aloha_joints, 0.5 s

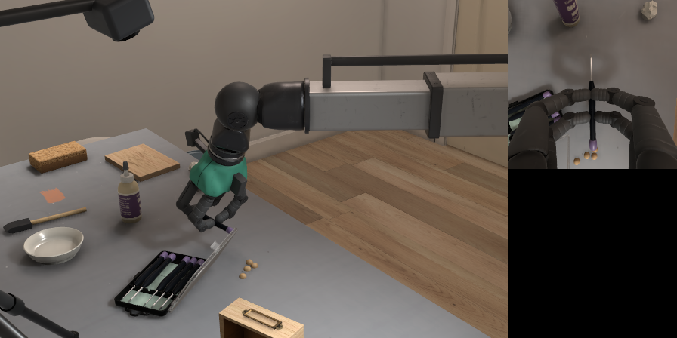R joints -6 177 156 -16 -74 135, 934 32 48, 31 -23 -92, -59 -81 1, 0, tips 18 -8 130, 18 5 130, -18 10 130, -18 -11 131. Torso joints 695. Camera 656 1079 640, 16 -89 -42, -99 -17 -3
[-0.110, 0.177, 0.156, -0.280, -1.285, 2.352, 0.00, 0.018, -0.008, 0.130, 0.018, 0.005, 0.130, -0.018, 0.010, 0.130, -0.018, -0.011, 0.131, 0.695]

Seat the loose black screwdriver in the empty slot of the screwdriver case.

[-0.107, 0.174, 0.153, -0.148, -1.194, 1.884, 0.00, 0.018, -0.007, 0.129, 0.018, 0.003, 0.128, -0.018, 0.007, 0.129, -0.018, -0.008, 0.129, 0.695]
